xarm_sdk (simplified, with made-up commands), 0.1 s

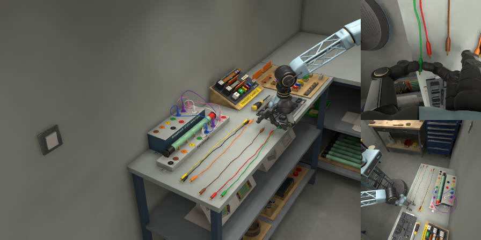R 602 -259 39, 4 -2 -100, 95 -31 5, 3, tips 0 -15 158, 30 105 172, 0 12 160, -30 102 173. Base. Camera 141 1331 1099, 46 -71 -52, -86 -51 -7
arm.set_servo_cartesian([602.0, -259.3, 38.6, 177.2, 0.5, 72.1])
arm.set_gripper_position(19)
arm.move_thumb(0.0, -15.0, 157.9)
arm.move_index(30.3, 104.8, 172.1)
arm.move_middle(0.0, 11.6, 160.4)
arm.move_ring(-30.3, 102.2, 172.7)
base.move(0.0, 0.0, 0.0)

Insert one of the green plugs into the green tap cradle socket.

arm.set_servo_cartesian([607.4, -255.5, 49.9, 175.4, 0.9, 69.6])
arm.set_gripper_position(0)
arm.move_thumb(0.0, 2.2, 146.4)
arm.move_index(30.3, 101.3, 173.2)
arm.move_middle(0.0, -16.4, 140.1)
arm.move_ring(-30.3, 95.5, 176.0)
base.move(-0.1, 0.0, 0.0)
